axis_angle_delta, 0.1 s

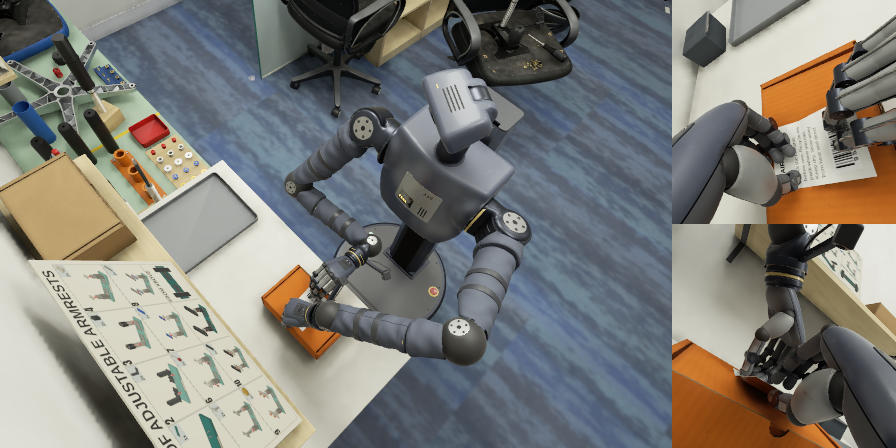R 444 -26 841, 85 -3 -53, 53 -2 85, 6, tips 15 36 124, 21 56 125, 5 58 124, -12 55 120, -27 55 109. L 520 -16 830, -3 11 -99, -33 94 11, 14, tips 15 -31 124, 21 -60 125, 4 -61 125, -13 -63 122, -27 -65 109. Base. Camera 722 204 2015, -36 -28 -89, -71 70 7

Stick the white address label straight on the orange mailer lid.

right position: 0.0 0.0 0.0; rotation: 0.20 0.60 0.78 0.2; gripper: 2.7; thumb: 0.0 -1.3 0.0; index: 0.0 1.0 0.0; middle: 0.0 0.8 0.1; ring: 0.0 1.0 0.1; little: 0.0 1.3 0.0
left position: -0.1 0.2 -0.6; rotation: 0.79 0.62 -0.02 0.7; gripper: 2.0; thumb: 0.0 0.0 0.0; index: 0.1 -0.7 0.2; middle: 0.0 -0.4 0.2; ring: 0.0 0.0 0.0; little: 0.0 0.0 0.0
base: 0.0 0.0 0.0
